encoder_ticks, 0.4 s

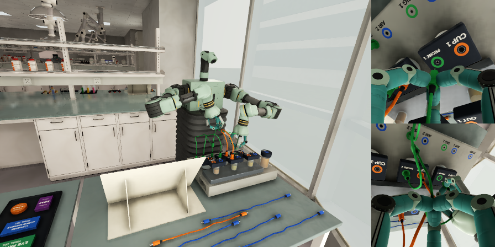R joints 83 41 -69 131 -117 98 160, 386 -71 283, 7 42 -91, 15 89 42, 0, tips 0 -7 133, 7 3 133, -5 5 133. L joints 75 26 -79 111 -136 111 133, 436 43 162, -1 -14 -99, 8 99 -14, 8, tips 0 13 132, 12 -6 131, -9 -5 132. Torso joints 416. Base. Camera 1248 -634 658, -87 36 -33, 37 93 4
2997,2512,1268,3537,716,3163,3866,0,0,-7,133,7,3,133,-5,5,133,2906,2338,1149,3313,506,3310,3563,8,0,13,132,12,-6,131,-9,-5,132,416,0,0,2048

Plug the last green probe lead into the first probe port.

2997,2512,1267,3537,716,3163,3865,15,0,11,118,-16,-9,110,16,-9,110,2905,2338,1149,3314,505,3309,3564,0,0,-2,119,-9,4,115,11,6,115,416,0,0,2048
